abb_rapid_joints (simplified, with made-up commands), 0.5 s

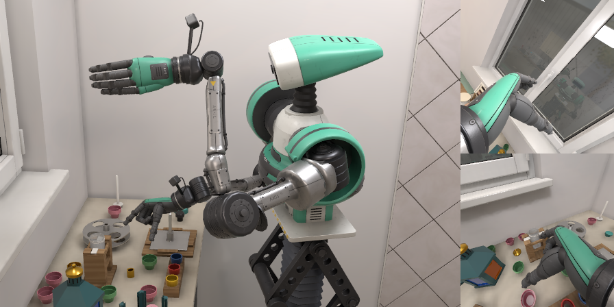R joints -10 25 -26 126 -26 -64 108, 444 -149 202, 59 40 -70, 60 -80 6, 72, tips 15 -12 123, 15 105 124, 6 44 74, -10 40 66, -22 39 59. L joints 77 30 -25 119 28 -95 111, 500 121 765, 71 -66 -23, -70 -71 -11, 96, tips 15 12 123, 21 -106 124, 4 -106 125, -13 -107 122, -28 -104 102. Torso joints 397. Base. Camera 511 1447 1108, -19 -90 -38, -98 20 3
T_ROB_R: MoveAbsJ [-10.1,24.8,-25.6,125.9,-25.9,-64.0,108.1], v10, fine, tool0;
T_ROB_R: g_MoveTo 71.8;
T_ROB_R: Set_thumb [15.1,-12.3,123.0];
T_ROB_R: Set_index [15.0,105.4,123.7];
T_ROB_R: Set_middle [6.2,43.6,74.0];
T_ROB_R: Set_ring [-10.1,40.1,66.2];
T_ROB_R: Set_little [-21.7,39.0,59.4];
T_ROB_L: MoveAbsJ [76.9,29.6,-24.7,118.8,28.4,-94.5,110.6], v10, fine, tool0;
T_ROB_L: g_MoveTo 96.0;
T_ROB_L: Set_thumb [15.0,12.0,123.1];
T_ROB_L: Set_index [21.1,-105.6,124.2];
T_ROB_L: Set_middle [4.0,-106.2,125.3];
T_ROB_L: Set_ring [-12.6,-106.9,121.5];
T_ROB_L: Set_little [-28.1,-104.4,102.2];
Set_torso [396.6];
Set_base [0.0,0.0,0.0];

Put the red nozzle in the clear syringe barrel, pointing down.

T_ROB_R: MoveAbsJ [-11.0,23.7,-25.6,126.0,-25.5,-65.7,109.8], v30, fine, tool0;
T_ROB_R: Set_thumb [14.9,-12.0,123.1];
T_ROB_R: Set_index [14.9,104.5,124.4];
T_ROB_R: Set_middle [6.1,43.2,73.8];
T_ROB_R: Set_ring [-9.5,40.2,66.4];
T_ROB_R: Set_little [-21.5,39.0,59.2];
Set_base [0.1,0.1,0.0];
